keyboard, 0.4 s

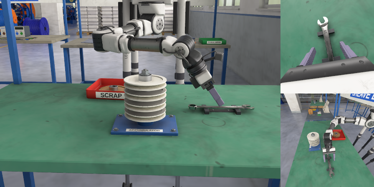R 276 309 917, 58 82 -3, -5 0 -100, 80. Base. Camera 358, 0 30 95, 100 1 0

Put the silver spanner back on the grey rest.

> a34 r73 w31
